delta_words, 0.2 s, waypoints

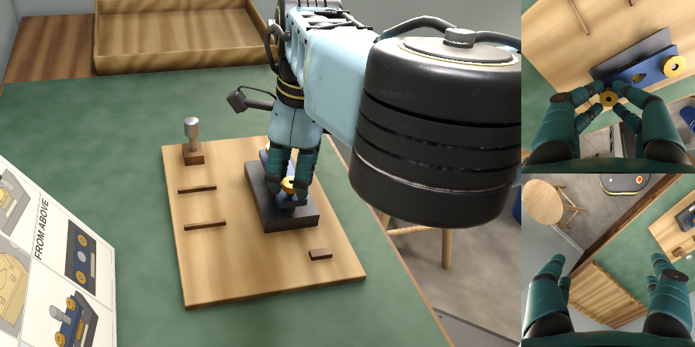R 139 219 935, 0 100 0, -47 0 -88, 112, tips 19 -66 131, 19 66 131, -19 66 131, -19 -66 131. L 62 445 536, 0 100 0, 27 0 96, 10, tips 18 13 131, 19 -13 131, -19 -15 131, -19 14 131. Camera 1334, 3 63 78, 100 -4 0

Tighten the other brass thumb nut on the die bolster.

R right 0 tipaway 0 L close 8t500495500i500503501m500504500r500496500
